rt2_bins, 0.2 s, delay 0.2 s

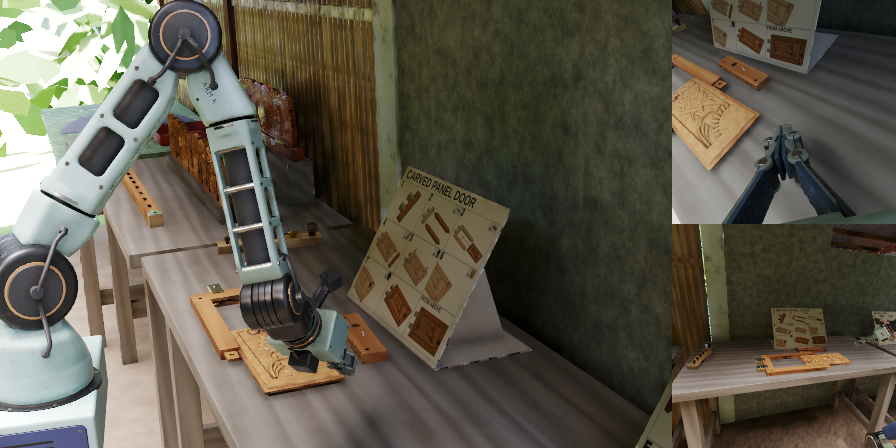R 456 146 85, 45 63 -64, 82 -58 0, 0. Base. Camera 206 -1203 686, 17 95 -26, 98 -19 -5

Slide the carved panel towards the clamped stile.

0 118 150 118 129 126 155 255 128 128 128
